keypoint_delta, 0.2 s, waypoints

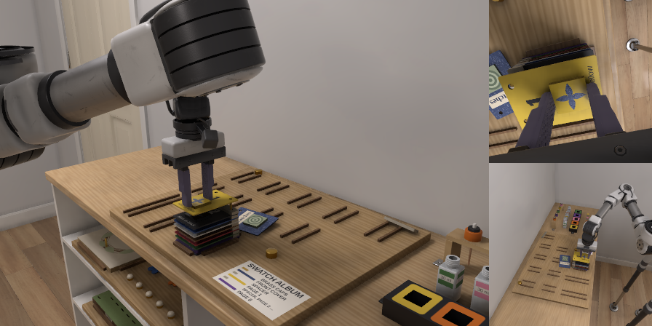R -98 331 788, 1 100 -1, -77 0 -64, 37. Base. Camera 448, -1 32 95, 100 2 0

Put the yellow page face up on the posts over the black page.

R500505500492500494508500506 B500500500
